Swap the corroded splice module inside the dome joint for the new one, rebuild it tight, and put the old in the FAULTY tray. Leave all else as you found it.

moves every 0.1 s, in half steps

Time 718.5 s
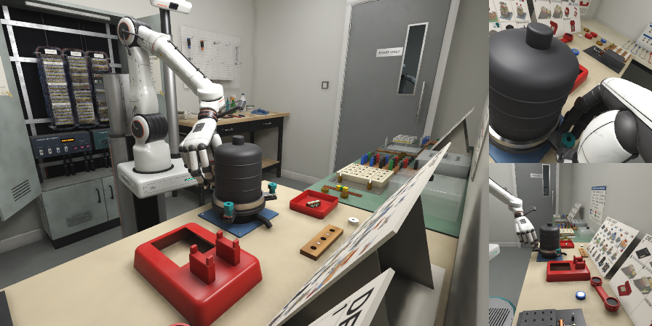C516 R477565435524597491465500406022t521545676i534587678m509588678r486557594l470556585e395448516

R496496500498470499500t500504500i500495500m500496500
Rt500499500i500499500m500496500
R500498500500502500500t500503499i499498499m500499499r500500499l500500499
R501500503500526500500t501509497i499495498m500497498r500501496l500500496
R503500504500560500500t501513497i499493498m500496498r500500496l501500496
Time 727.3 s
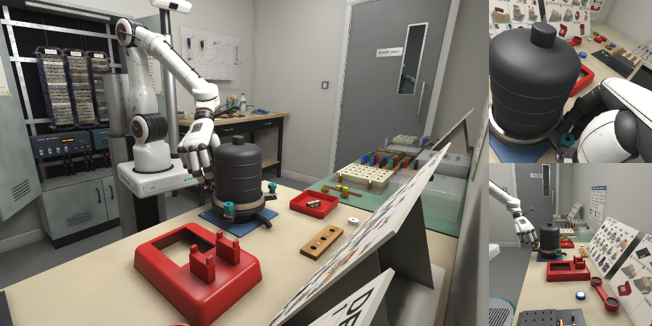C516 R476565435525597493470500405020t521545677i534586679m509587678r486557594l470555584e392449518

Rt500506500i500499500m500494500
Rt500506498i499496498m500497498
R500500500t502517494i498490496m500492495r500501497l500501497
Rt503528489i497484494m499487493r500500496l501501496
Rt502522492i498488496m500489495r500500496
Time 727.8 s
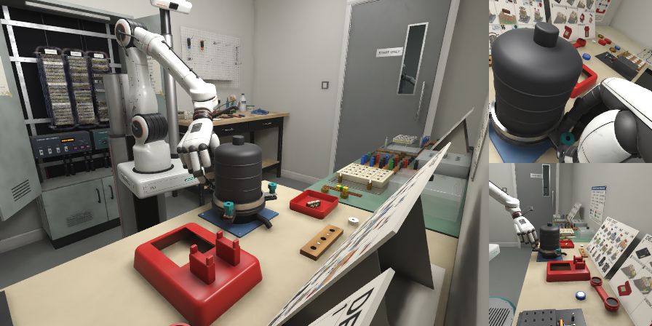C516 R476565435525597493471500404015t521549676i534585678m508585678r486557591l470556581e391449519

R500498500500516500500t502522493r500500496l501501496
R502498501500548500500i497488496r500500496
R503498504500576500500t503524492i497487496m499488495r500501496l501501497
R505498503499594502500t505528490i497485495m499486494r500501496l500501497
R505498503499600502500t505526491i497487495m499487494
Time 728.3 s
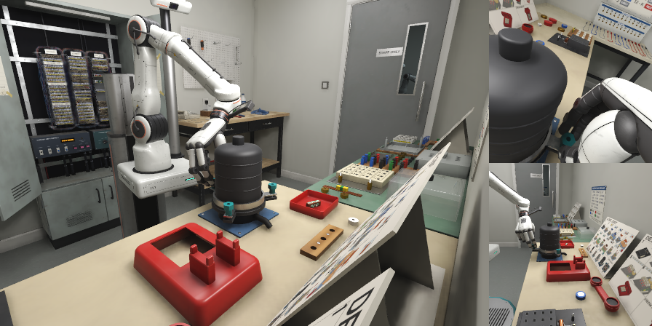C516 R477565435516596479422500438015t518549676i534584678m509586678r486557585l470558576e406448510

R504498502500572500500t503511497i499495498m500494498r500499500l500499500
R501498503502530501500t502499500i500501500m501500500r500499502l500499502
Rt503498500i500502500m500500499
R497498501t503497500i499502500m500500499l501500501
Rt502498500i499502499m500501499
